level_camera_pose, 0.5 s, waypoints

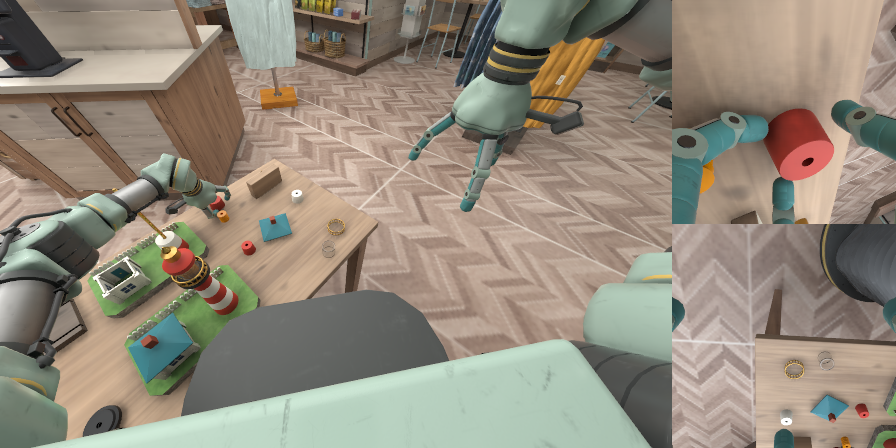R 217 257 323, 0 100 0, -92 0 -39, 142, tips 0 -82 147, 71 41 147, -71 41 147. L -423 578 533, -9 92 38, -95 -19 25, 59, tips 0 46 146, 19 -11 146, -39 -23 147. Base. Camera 1339, 0 79 62, 100 0 0
R554564331500600500408500461142t500500500i500500500m500500500 L394645383491592538405481525059t500500500i500500500m500500500 B500500500

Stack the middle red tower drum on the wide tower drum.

L394645383491592538405481525042t500481500i500500501m512508500
